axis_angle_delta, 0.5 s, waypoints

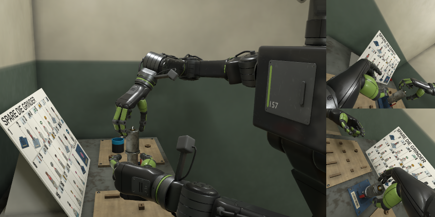R 435 -268 157, -2 -1 -100, 92 39 -2, 50, tips 15 14 124, 24 79 125, 6 79 125, -10 40 66, -22 39 59. L 498 -26 162, -18 -98 0, -98 18 0, 25, tips 15 -19 124, 15 -74 125, 7 -43 74, -10 -40 66, -21 -39 59. Base. Camera 651 616 415, -33 -92 -20, -94 33 2

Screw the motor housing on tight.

right position: 0.2 0.0 0.0; rotation: 0.02 0.00 1.00 52.8; gripper: 5.1; thumb: 0.0 0.0 0.0; index: 0.0 0.0 0.0; middle: 0.0 0.0 0.0; ring: 0.0 0.0 0.0; little: 0.0 0.0 0.0
left position: 0.1 0.0 0.0; rotation: -0.81 0.59 -0.05 0.1; gripper: 2.4; thumb: 0.0 0.1 0.0; index: 0.0 -0.1 0.0; middle: 0.0 0.0 0.0; ring: 0.0 0.0 0.0; little: 0.0 0.0 0.0
base: 0.0 0.0 0.0
